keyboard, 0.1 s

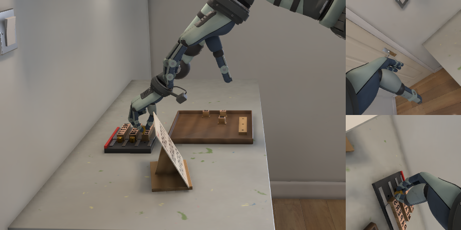R -100 475 1550, -4 96 26, -99 0 -16, 7, tips 12 30 104, 20 47 105, 5 51 105, -8 37 47. L 36 211 957, 0 100 0, 100 0 9, 81, tips 13 10 103, 18 -89 104, 3 -89 105, -11 -90 102. Base. Camera 540, -1 28 96, 100 4 0

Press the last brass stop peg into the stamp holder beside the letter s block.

R> x7 thumb 0 -1 0
